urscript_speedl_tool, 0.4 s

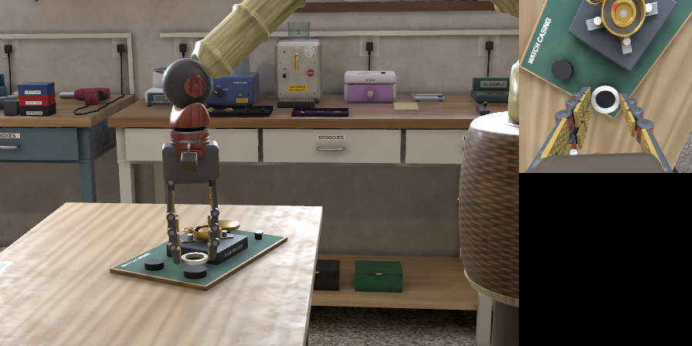R -117 434 1313, 1 100 -1, 99 0 10, 45. Camera 492, 0 23 97, 100 2 0

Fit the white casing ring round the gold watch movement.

speedl(in_tool([0.165, 0.038, -0.075, 0.00, 0.00, 0.00]), a=5)
rq_move(176)
